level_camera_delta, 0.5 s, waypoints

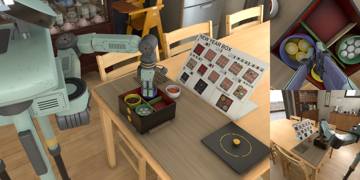R 40 686 891, 0 100 0, -19 0 -98, 3. Base. Camera 1523, -2 60 80, 100 3 0

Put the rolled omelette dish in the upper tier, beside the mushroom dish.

R500521501500500500497 B500500500
